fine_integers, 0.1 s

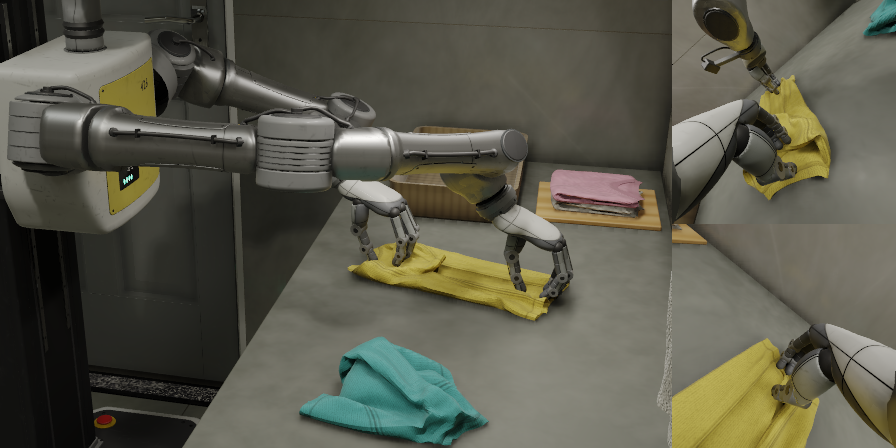R 801 -24 18, 2 -1 -100, 100 0 2, 24, tips 15 31 134, 25 71 135, 6 71 135, -11 66 131. L 549 38 20, 14 -3 -99, -97 17 -14, 29, tips 15 -28 134, 25 -74 135, 6 -74 136, -11 -74 131. Base. Camera 793 -1502 726, -19 90 -38, 98 21 0
80134,-2441,1801,22101,22030,130,2430,1528,3062,13412,2479,7141,13499,643,7084,13483,-1113,6649,13115,54907,3752,2003,-19576,23317,-1709,2947,1484,-2815,13450,2455,-7380,13538,630,-7383,13558,-1137,-7447,13149,0,0,0

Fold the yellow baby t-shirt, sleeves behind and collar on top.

80284,-1056,1591,20842,23273,322,2462,1556,3078,13414,2479,7099,13499,648,7117,13502,-1115,6642,13117,54510,2266,1717,-20740,22229,-1624,3091,1494,-2650,13403,2534,-7365,13492,642,-7346,13607,-1136,-7475,13148,-1,15,0
